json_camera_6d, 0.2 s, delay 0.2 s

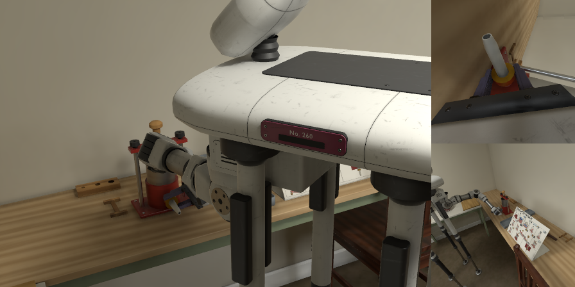R -149 198 1761, -87 40 29, -49 -71 -50, 45. Base. Camera 894, -5 -92 -38
{"arm": {"position": [-0.149, 0.198, 1.761], "rotation": [-0.007, 0.583, -0.813, -0.491, -0.710, -0.505], "gripper": 0.045}, "base": [0.000, 0.000, 0.000]}

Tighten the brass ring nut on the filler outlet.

{"arm": {"position": [-0.150, 0.198, 1.761], "rotation": [-0.031, 0.541, -0.840, -0.400, -0.777, -0.486], "gripper": 0.033}, "base": [0.000, 0.000, 0.000]}
